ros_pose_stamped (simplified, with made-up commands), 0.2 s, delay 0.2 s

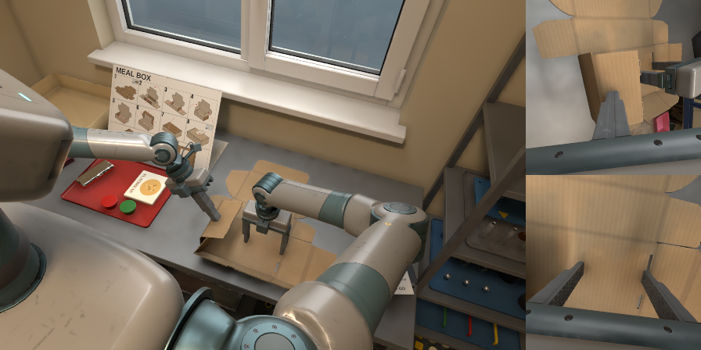R 561 -91 15, 1 0 -100, 1 -100 0, 104. L 544 62 99, 0 -52 -85, 0 -85 52, 0. Base. Camera -12 -248 968, 65 20 -73, 35 -94 5
right_pose: {position: {x: 0.5612, y: -0.0913, z: 0.0148}, orientation: {x: 1.000, y: 0.003, z: 0.005, w: 0.000}}
right_gripper: {position: 0.1043}
left_pose: {position: {x: 0.5442, y: 0.0623, z: 0.0985}, orientation: {x: 0.962, y: 0.000, z: -0.001, w: 0.271}}
left_gripper: {position: 0.0000}
base: {forward: 0.0000, left: 0.0000, turn_left: 0.000}

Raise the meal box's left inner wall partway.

right_pose: {position: {x: 0.5584, y: -0.0918, z: 0.0040}, orientation: {x: 1.000, y: 0.006, z: 0.001, w: 0.001}}
right_gripper: {position: 0.1051}
left_pose: {position: {x: 0.5701, y: 0.1388, z: 0.0996}, orientation: {x: 0.982, y: -0.001, z: 0.000, w: 0.189}}
base: {forward: 0.0000, left: -0.0001, turn_left: 0.000}
